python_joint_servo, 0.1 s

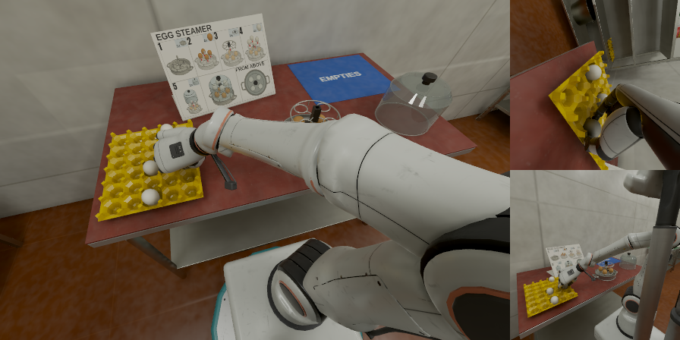R joints -21 -19 140 52 29 -137, 478 232 46, 62 -3 -78, 0 100 -4, 22, tips 21 36 176, 22 96 178, 9 61 97, -14 57 86, -30 57 78. Torso joints 308. Base. Camera 11 137 566, 58 -16 -80, -27 -96 0
arm.servo_j([-0.370, -0.331, 2.437, 0.907, 0.498, -2.398])
arm.gripper.move(0.022)
arm.move_thumb(0.021, 0.036, 0.176)
arm.move_index(0.022, 0.096, 0.178)
arm.move_middle(0.009, 0.061, 0.097)
arm.move_ring(-0.014, 0.057, 0.086)
arm.move_little(-0.030, 0.057, 0.078)
torso.move(0.308)
base.move(0.000, 0.000, 0.000)

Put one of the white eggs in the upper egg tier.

arm.gripper.move(0.007)
arm.move_thumb(0.022, 0.045, 0.175)
arm.move_index(0.023, 0.087, 0.176)
arm.move_middle(0.009, 0.061, 0.093)
arm.move_ring(-0.014, 0.058, 0.082)
arm.move_little(-0.030, 0.058, 0.075)
